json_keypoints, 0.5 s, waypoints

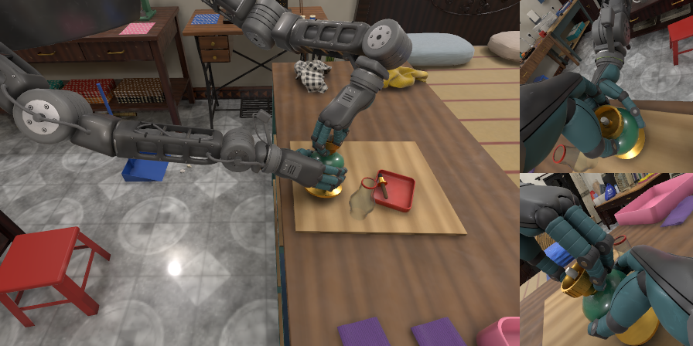R 612 272 83, 4 89 -46, 100 -5 0, 67, tips 15 5 124, 20 89 125, 5 85 125, -12 84 122. L 607 276 133, 1 1 -100, 7 100 1, 39, tips 13 -18 124, 24 -74 125, 5 -70 124, -10 -42 56. Base. Camera 870 -175 541, -53 47 -70, 68 73 -2
{"right": {"points": [606.4, 165.0, 137.6, 568.4, 273.9, 83.0, 655.2, 269.4, 82.8], "thumb": [15.2, 5.0, 124.5], "index": [19.8, 88.8, 125.3], "middle": [4.6, 85.2, 125.3], "ring": [-12.3, 84.3, 121.6]}, "left": {"points": [605.5, 275.0, 253.2, 608.8, 305.3, 133.5, 604.8, 246.7, 133.0], "thumb": [12.9, -18.1, 123.8], "index": [24.0, -74.0, 125.2], "middle": [5.3, -69.5, 123.8], "ring": [-10.0, -42.4, 55.8]}, "base": [0.0, 0.0, 0.000]}

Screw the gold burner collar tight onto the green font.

{"right": {"points": [606.0, 165.1, 137.5, 575.7, 273.6, 83.0, 646.5, 270.0, 82.7], "thumb": [16.8, 18.5, 124.0], "index": [20.1, 76.6, 125.2], "middle": [3.7, 82.2, 124.3], "ring": [-12.3, 81.3, 121.6]}, "left": {"points": [606.3, 274.2, 251.5, 575.7, 295.0, 131.8, 635.7, 255.1, 131.2], "thumb": [14.9, -13.1, 123.8], "index": [24.1, -80.3, 125.2], "middle": [6.1, -80.4, 124.7], "ring": [-9.9, -40.2, 64.7]}}
